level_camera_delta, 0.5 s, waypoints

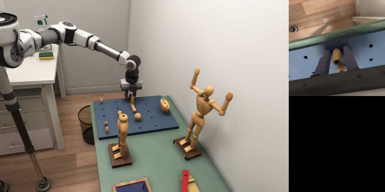R -7 664 888, 0 100 0, 96 0 29, 31. Base. Camera 1457, 7 58 81, 99 -11 0

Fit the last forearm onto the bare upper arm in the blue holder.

R501499499499501500469 B500500500
